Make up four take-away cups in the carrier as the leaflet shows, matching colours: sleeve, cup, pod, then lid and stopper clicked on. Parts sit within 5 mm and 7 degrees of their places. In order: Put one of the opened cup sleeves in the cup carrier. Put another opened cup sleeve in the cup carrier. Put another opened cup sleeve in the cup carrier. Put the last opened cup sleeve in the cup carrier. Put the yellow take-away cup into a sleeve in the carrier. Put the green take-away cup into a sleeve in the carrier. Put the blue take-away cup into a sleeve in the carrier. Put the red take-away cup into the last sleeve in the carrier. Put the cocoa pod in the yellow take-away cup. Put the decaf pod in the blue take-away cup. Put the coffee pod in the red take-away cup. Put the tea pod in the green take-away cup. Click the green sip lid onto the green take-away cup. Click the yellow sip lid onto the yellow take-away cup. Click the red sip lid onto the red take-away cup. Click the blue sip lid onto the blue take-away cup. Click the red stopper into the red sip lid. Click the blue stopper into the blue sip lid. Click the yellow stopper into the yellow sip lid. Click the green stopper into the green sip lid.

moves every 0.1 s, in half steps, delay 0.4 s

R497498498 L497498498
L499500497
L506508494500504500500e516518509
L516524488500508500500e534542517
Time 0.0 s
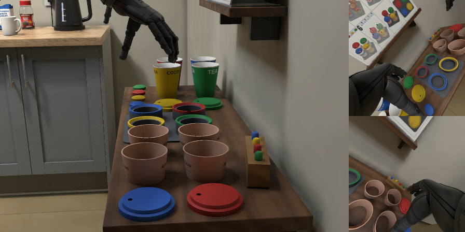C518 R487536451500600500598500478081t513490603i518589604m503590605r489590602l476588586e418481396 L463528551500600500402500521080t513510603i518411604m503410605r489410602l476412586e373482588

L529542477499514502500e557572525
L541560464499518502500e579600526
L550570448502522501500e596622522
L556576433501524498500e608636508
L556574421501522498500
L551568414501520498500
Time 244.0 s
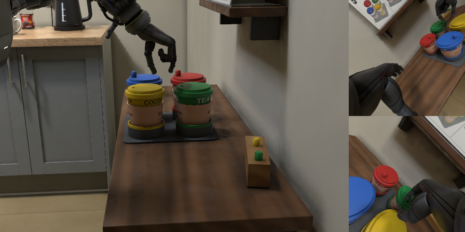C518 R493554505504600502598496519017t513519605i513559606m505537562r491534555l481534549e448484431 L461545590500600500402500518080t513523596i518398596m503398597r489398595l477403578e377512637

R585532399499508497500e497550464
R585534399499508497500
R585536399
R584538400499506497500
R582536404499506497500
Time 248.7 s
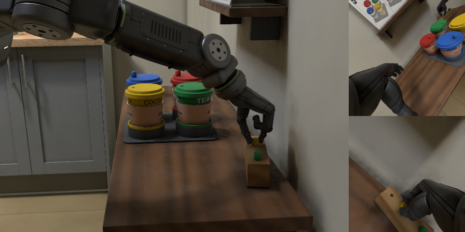C518 R540578450505600500600495507004t513526604i513548606m505537555r492534550l482533545e450510419 L461545590500600500402500518080t513523596i518398596m503398597r489398595l477403578e376512637

R492430502500496500500
R482426508500492500500m500501499r500501499l500501499
R463430521500486500500e481458478
R441438536500476500500
R417448550500468500500
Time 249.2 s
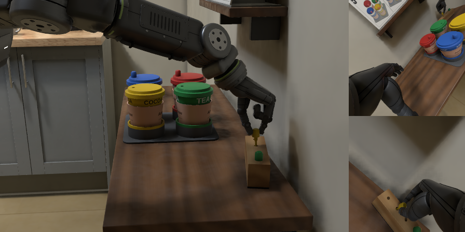C518 R540572450505600500600495507004t513526604i513548606m505537553r492534548l482534543e449508418 L461545590500600500402500518080t513523596i518398596m503398597r489398595l477403578e376512637

R402456560500460500500
R393462564500456500500
R393466564501454503500
R393470564501454503500
R395472565501452503500
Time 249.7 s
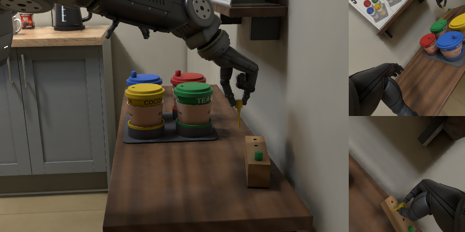C518 R530559457506600500597494522005t513526604i513548606m505538552r492535547l482535542e444499412 L461545590500600500402500518080t513523596i518398596m503398597r489398595l477403578e376511637

R392472565501452503500e475486479
R389472566501454503500
R391470567501458503500
R396472563501464503500
R410476555501470503500
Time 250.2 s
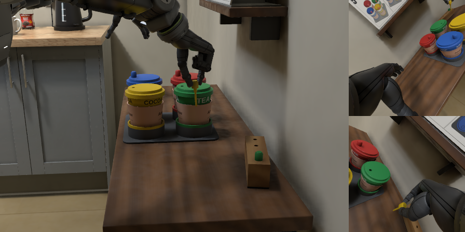C518 R508552471505600502585495552005t513526604i513548606m505538552r492535547l482535542e436496404 L461545590500600500402500518080t513523596i518398596m503398597r489398595l477403578e377511637

R428482542502480501500
R453488526502488501500
R474494513
hold
hold
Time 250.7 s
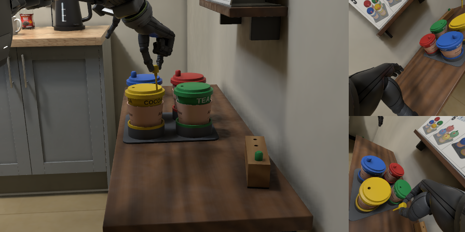C518 R487546484504600503568495573005t513526604i513548606m505538552r492535547l482535542e432493401 L461545590500600500402500518080t513523596i518398596m503398597r489398595l477403578e377511637

hold
R493496508
R485494519
R475490536e514478524
R465488549
R461490556499500502500
